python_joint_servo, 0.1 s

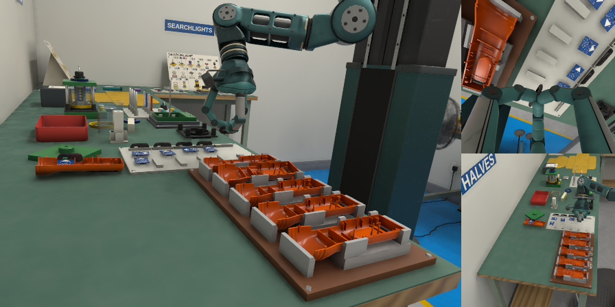R joints 29 -12 106 31 -110 63, 281 -61 71, 3 -10 -99, 8 -99 10, 1, tips 0 -12 136, 7 4 134, -7 4 134. Torso joints 839. Base. Camera 537 634 225, -35 -90 -27, -94 34 8
arm.servo_j([0.498, -0.209, 1.844, 0.538, -1.923, 1.103])
arm.gripper.move(0.001)
arm.move_thumb(0.000, -0.012, 0.136)
arm.move_index(0.007, 0.004, 0.134)
arm.move_middle(-0.007, 0.004, 0.134)
torso.move(0.839)
base.move(0.000, 0.000, 0.000)

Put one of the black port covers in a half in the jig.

arm.servo_j([0.258, -0.207, 1.828, 0.604, -1.807, 1.321])
arm.gripper.move(0.000)
arm.move_thumb(0.000, -0.005, 0.132)
arm.move_index(0.003, 0.002, 0.131)
arm.move_middle(-0.002, 0.001, 0.130)
